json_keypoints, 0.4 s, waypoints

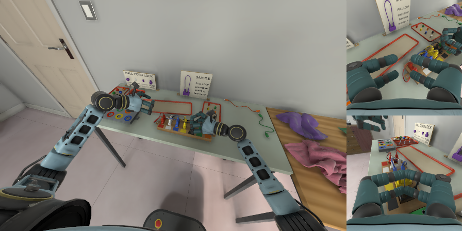R 540 25 74, 37 90 -24, 93 -38 1, 0, tips 19 -3 109, 19 6 110, -19 6 108, -19 -5 108. L 549 221 145, 68 -56 -47, -64 -77 -1, 21, tips 19 19 109, 19 -19 109, -19 -19 109, -19 19 109. Base. Camera 128 18 513, 69 16 -71, 22 -97 0
{"right": {"points": [495.4, -82.9, 102.7, 530.4, 28.6, 73.8, 548.9, 21.1, 73.9], "thumb": [18.6, -3.4, 108.7], "index": [18.6, 5.6, 110.4], "middle": [-18.6, 5.8, 108.0], "ring": [-18.6, -5.4, 108.4]}, "left": {"points": [467.9, 288.5, 201.3, 536.3, 205.3, 144.6, 562.7, 237.0, 144.9], "thumb": [18.6, 18.6, 108.9], "index": [18.6, -18.8, 108.7], "middle": [-18.6, -18.7, 109.0], "ring": [-18.6, 18.7, 109.1]}, "base": [0.0, 0.0, 0.000]}

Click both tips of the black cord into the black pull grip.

{"right": {"points": [495.6, -81.1, 99.6, 530.0, 30.8, 71.2, 549.0, 23.1, 71.2], "thumb": [18.6, 6.1, 99.2], "index": [18.6, -11.4, 92.4], "middle": [-18.6, -8.7, 94.5], "ring": [-18.6, 9.6, 93.9]}, "left": {"points": [467.2, 277.2, 196.1, 534.2, 190.3, 143.4, 561.3, 220.9, 143.3], "thumb": [18.6, 18.5, 108.6], "index": [18.6, -18.5, 108.6], "middle": [-18.6, -18.5, 108.9], "ring": [-18.6, 18.5, 108.9]}, "base": [0.0, 0.1, 0.000]}
